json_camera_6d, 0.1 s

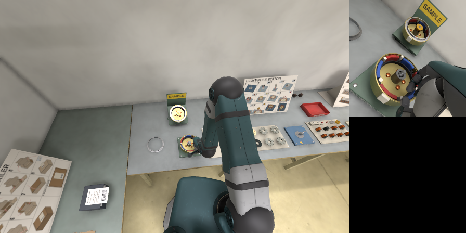R 134 211 928, -3 63 77, -8 -77 63, 5, tips 18 32 106, 18 62 108, 6 43 74. Base. Head 14 55. Camera 1758, 0 -57 -82
{"arm": {"position": [0.134, 0.211, 0.928], "rotation": [-0.996, 0.045, -0.071, -0.080, -0.772, 0.631], "gripper": 0.005, "thumb": [0.018, 0.032, 0.106], "index": [0.018, 0.062, 0.108], "middle": [0.006, 0.043, 0.074]}, "base": [0.000, 0.000, 0.000], "head": [0.244, 0.959]}

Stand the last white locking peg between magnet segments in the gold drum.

{"arm": {"position": [0.139, 0.206, 0.926], "rotation": [-0.996, 0.064, -0.068, -0.093, -0.776, 0.624], "gripper": 0.006, "thumb": [0.018, 0.032, 0.106], "index": [0.018, 0.062, 0.108], "middle": [0.006, 0.044, 0.074]}, "base": [0.000, 0.000, 0.000], "head": [0.243, 0.959]}
